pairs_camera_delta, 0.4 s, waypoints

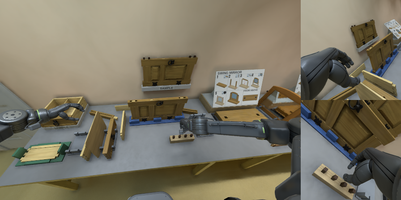R 202 188 640, 1 75 66, -11 -66 74, 7, tips 13 24 104, 14 52 104, 5 36 62, -8 34 55, -18 33 50. L -369 76 523, 53 47 71, -31 88 -35, 35, tips 13 -16 104, 17 -63 105, 3 -64 105, -10 -64 102, -23 -66 92. Base. Head -5 43. Camera 716, 0 -73 -68

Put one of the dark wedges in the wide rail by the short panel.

R: position x=+3 y=+38 z=+20 rotation rx=-0.1 ry=+0.0 rz=+0.0 grip=+5 thumb thumb_x=-1 thumb_y=-2 thumb_z=+1 index index_x=-1 index_y=+5 index_z=+1 middle middle_x=+0 middle_y=+0 middle_z=+1 ring ring_x=+0 ring_y=+0 ring_z=+0 little little_x=+0 little_y=+0 little_z=+0 | L: position x=+0 y=+0 z=+0 grip=+1 thumb thumb_x=+0 thumb_y=+1 thumb_z=+0 index index_x=+0 index_y=+0 index_z=+0 middle middle_x=+0 middle_y=-1 middle_z=+0 ring ring_x=+0 ring_y=+1 ring_z=+0 little little_x=+0 little_y=+1 little_z=+0 | base forward=+0 left=+0 turn_left=+0.0
